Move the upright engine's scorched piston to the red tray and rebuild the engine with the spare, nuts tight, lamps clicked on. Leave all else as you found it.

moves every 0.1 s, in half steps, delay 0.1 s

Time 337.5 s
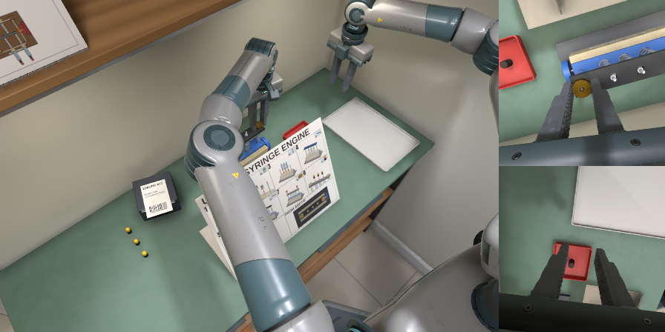C556 R570692457500600500565500424038e641619410 L504703425500600500406500465027e482629342

L497498494500636500500
L497498494500636500500
L497498494500636500500
L497498494500634500500
L497496494500636500500
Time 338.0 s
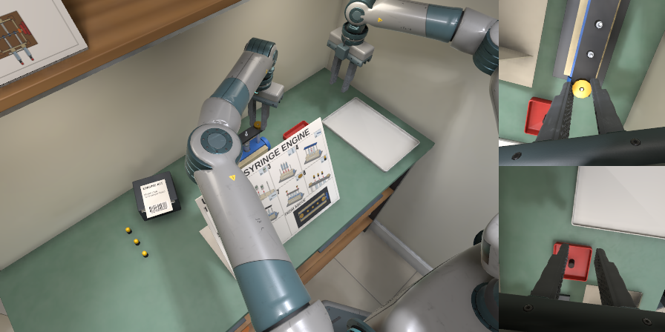C556 R570692457500600500565500424038e641619410 L504703425500600500421500562027e481631342

L497496494500636500500
L497496494500636500500
L496496496500634500500
L496496496500634500500
L496496496500634500500e510502504
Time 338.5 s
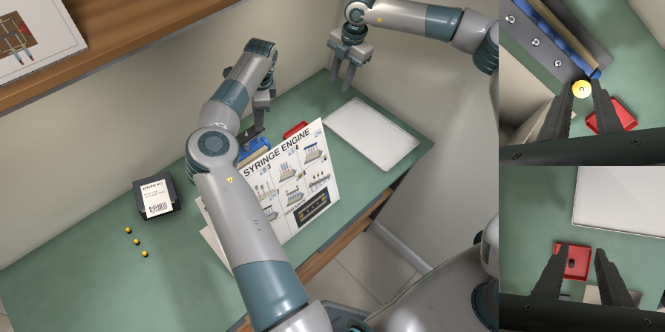C556 R570692457500600500565500424038e641619410 L505703425500600500512500599027e480633342

L496496496500636500500
L496496496500636500500
L496496496501636501500
L497496497501636501500
L497496497501628501500
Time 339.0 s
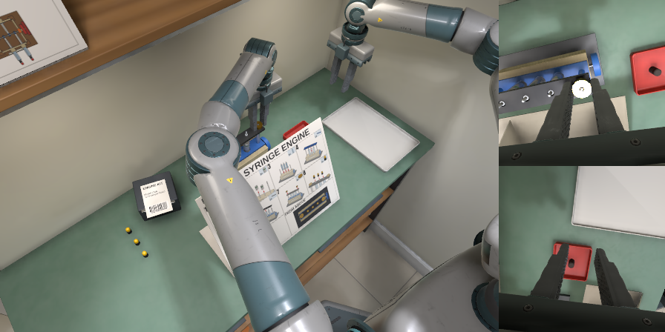C556 R570692457500600500565500424038e641619410 L504703424500600500587500550027e480633342

L497496497500590500500
hold
hold
hold
hold
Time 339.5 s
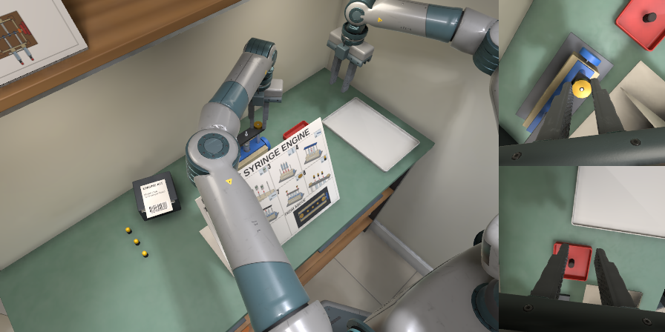C556 R570692457500600500565500424038e641619410 L504703424500600500600500492027e481634342

L497496497501500501510
L497496497501500501508
hold
hold
L501498496500492500500
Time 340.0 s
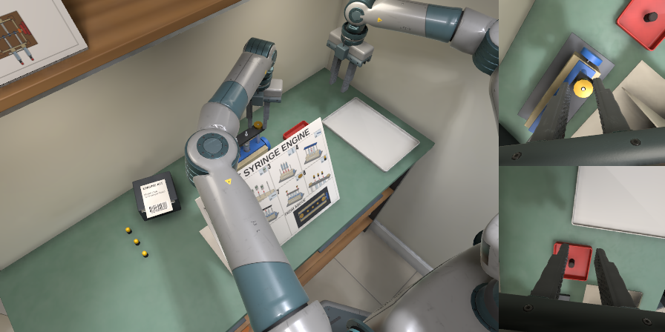C556 R569692457500600500565500424038e641619410 L504703424500600500600500492035e480634342

L501498496500454500500
L500498497500410500500
L499498496500380500500
L499498496500368500500
L501498496501366499500
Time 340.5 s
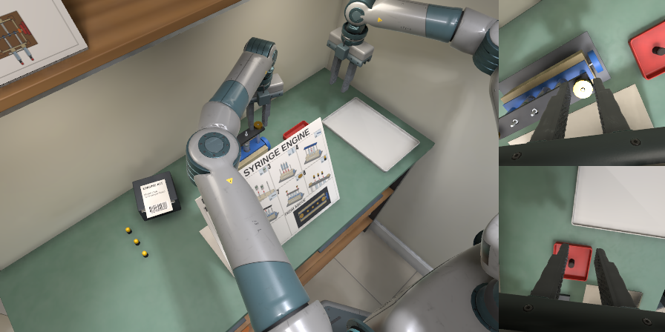C556 R570692457500600500565500424038e641619410 L504703424500600500585501552035e481634342

L501498496501364499500
L499498496500364500500
L499498496500364500500
L500498497500364500500
L501496496500364500500
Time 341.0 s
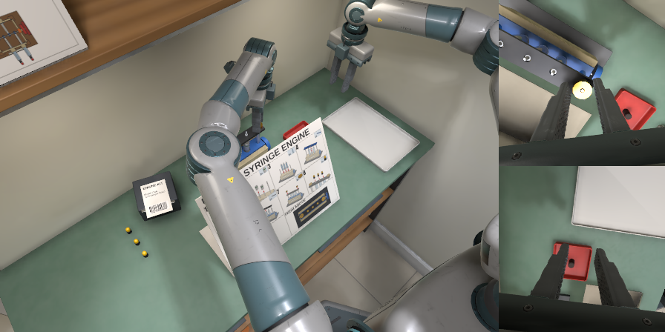C556 R570692457500600500565500424038e641619410 L504703424500600500509500600035e481633342

L500496497500364500500e511492503
L499496496501366501500
L499498496501366501500
L500498497501366501500
L500498497501364499500
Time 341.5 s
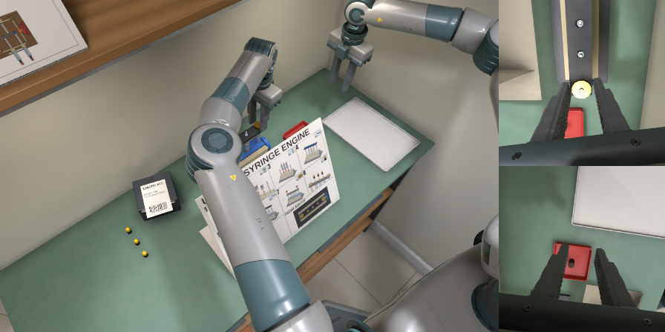C556 R570692457500600500565500424038e641619410 L504703424500600500414500551035e481630342

L500498497501364499500
L499498496500364500500
L499498496500364500500
L501496496500364500500
L501496496501366501500
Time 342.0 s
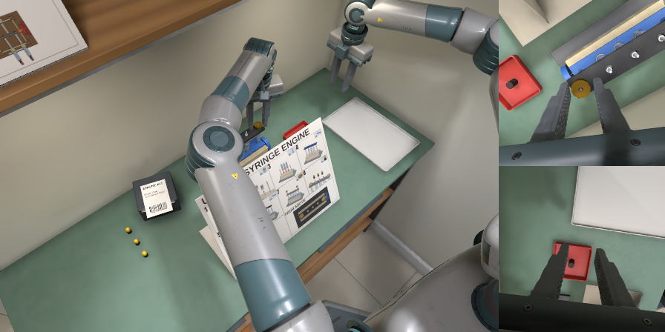C556 R570692457500600500565500424038e641619410 L504703425500600500412500452035e482629342

L499498496501366501500
L499498496500366500500
L499498496500364500500e516494507
L500498497500364500500
L500498497500364500500
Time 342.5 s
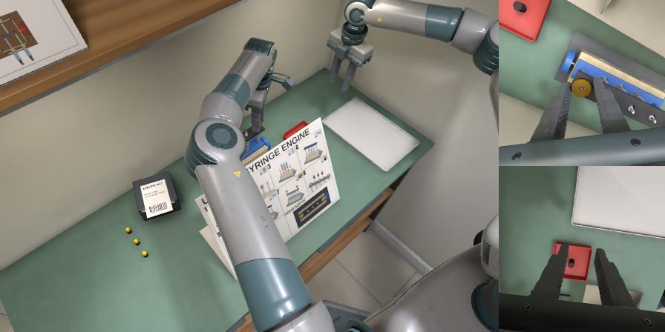C556 R570692457500600500565500424038e641619410 L504703424500600500485500401035e482627342

L499498496500364500500
L499498496500364500500
L499498496500372500500
L500496497500410500500
hold
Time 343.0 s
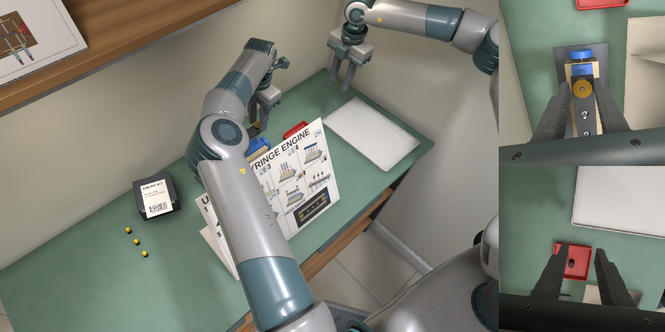C556 R570692457500600500565500424038e641619410 L504703425500600500575500434035e484624342

hold
L500498494500498500466
hold
hold
hold
L499498496501508501500
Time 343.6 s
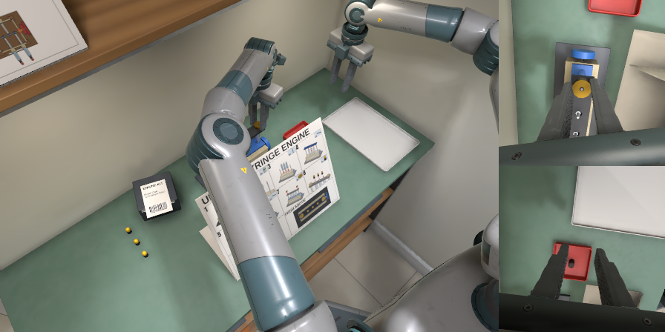C556 R570692457500600500565500424038e641619410 L504703424500600499582500443025e484623342

L499498496501544501500
L499498496500584500500
L499498496500614500500
L499498496500626500500
L499498496500628500500
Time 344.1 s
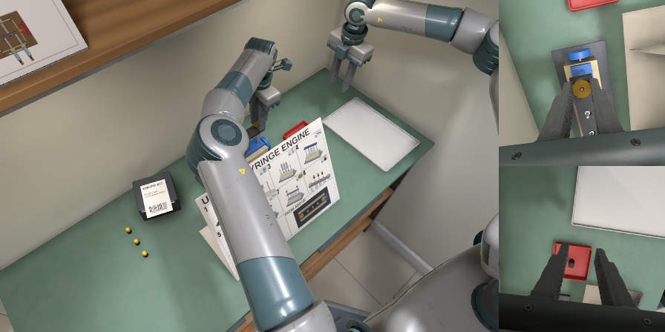C556 R570692457500600500565500424038e641619410 L504703425500600500545500411025e483625342

L499498496500628500500
L499498496500628500500
L499498496500630500500
L499498496500630500500
L499498496500630500500
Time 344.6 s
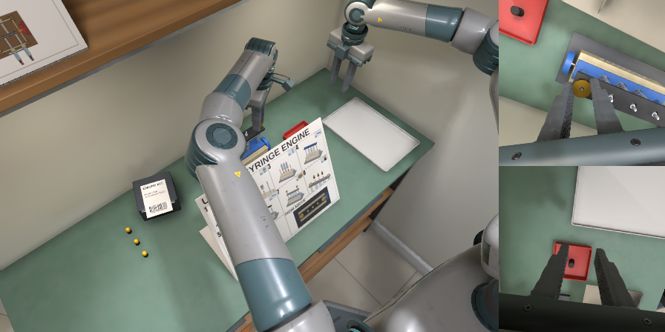C556 R570692457500600500565500424038e641619410 L504703425500600500451500413025e482628342

L499498496500628500500e507512507
L499498496500628500500
L499498496500628500500
L497498494500630500500
L497498494500630500500
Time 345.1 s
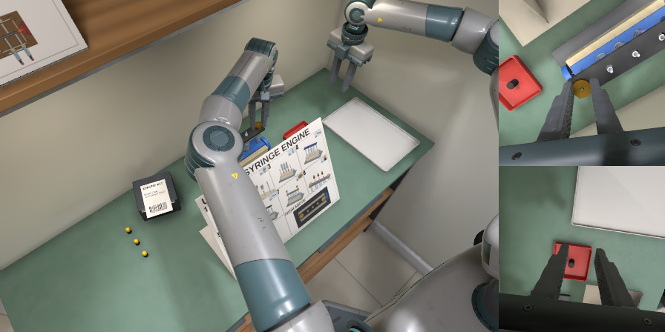C556 R570692457500600500565500424038e641619410 L504703425500600500400500492025e481629342

L497498494500630500500
L497498494500630500500
L497498494500630500500
L497498494499630501500
L497498494499628501500
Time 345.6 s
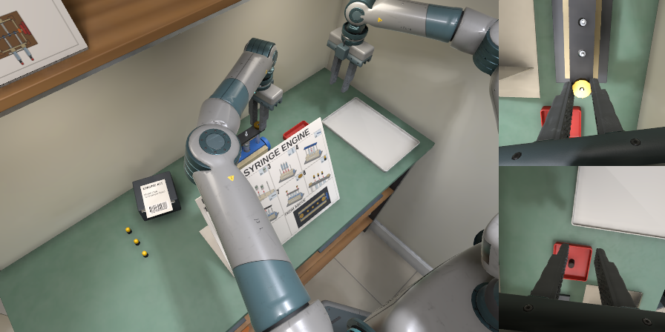C556 R570692457500600500565500424038e641619410 L504703425500600501431500572025e480631342

L497498494499628501500
L497498494499630501500
L497498494500630500500
L496498496500624500500
L497498494500588500500
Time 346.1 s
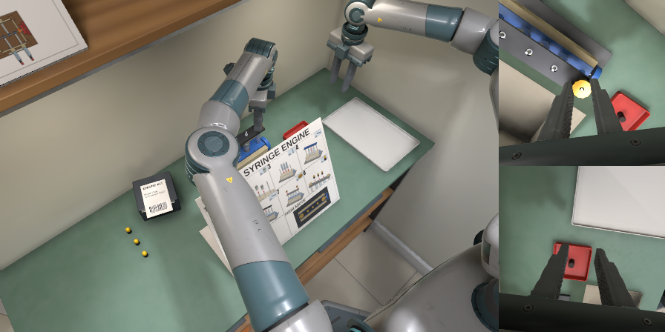C556 R570692457500600500565500424038e641619410 L504703425500600500529500596025e480633342

hold
hold
hold
hold
L499496496499502501519
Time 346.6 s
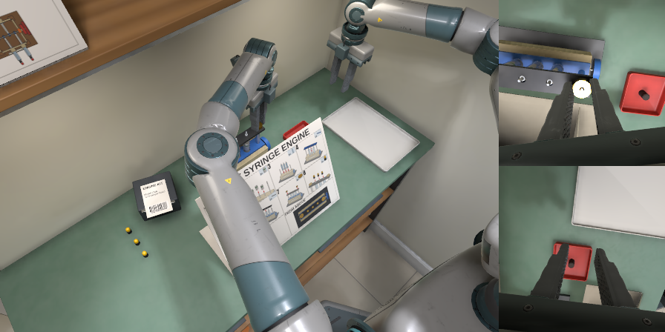C556 R570692457500600500565500424038e641619410 L504703425500600500555499584025e480634342

hold
hold
hold
L500496497
L500482497
